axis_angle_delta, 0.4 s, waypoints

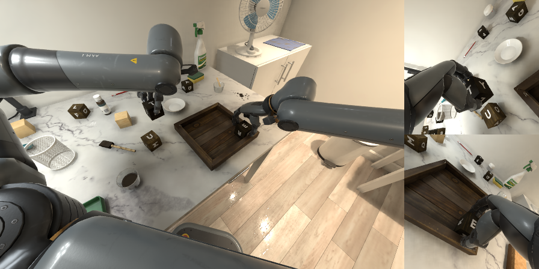R 524 -65 49, -1 0 -100, 65 76 -1, 64, tips 17 7 124, 27 87 125, 6 87 125, -13 40 67. L 465 272 147, -22 19 -96, -64 -77 0, 47, tips 17 -14 124, 26 -77 125, 6 -76 125, -14 -43 56. Base. Head 13 50. Camera 126 17 441, 63 14 -76, 22 -98 0

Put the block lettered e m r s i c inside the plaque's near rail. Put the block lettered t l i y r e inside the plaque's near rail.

right position: 0.2 -1.0 5.0; rotation: 0.66 0.70 0.27 0.3; gripper: 6.4; thumb: 0.0 0.0 0.0; index: 0.0 0.0 0.0; middle: 0.0 0.0 0.0; ring: 0.0 0.0 0.0
left position: -0.1 -4.1 4.0; gripper: 3.2; thumb: 0.0 -0.7 -0.1; index: 0.0 0.4 0.0; middle: 0.0 0.4 0.0; ring: 0.0 0.0 0.1
base: 0.0 0.0 0.0
head: -0.3 0.0
